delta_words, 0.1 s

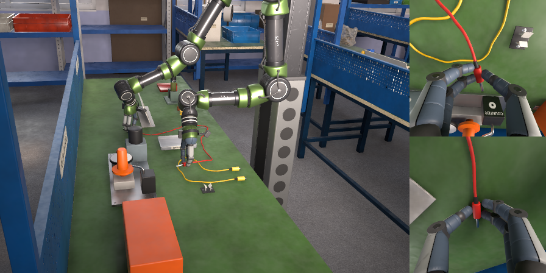R -343 754 1751, -5 100 1, -32 0 -95, 15, tips 0 -18 146, 12 16 146, -12 12 147. L -43 691 1306, -6 100 -1, 26 0 -97, 9, tips 0 14 145, 12 -14 144, -12 -9 146. Base. Camera 1571, 1 41 91, 100 -4 0

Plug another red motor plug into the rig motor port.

R right 1 down 5 away 1 tipaway 0 close 15t500504500i500495500m500497500 L right 0 close 9t500480491i500508497m500527484 B500500500
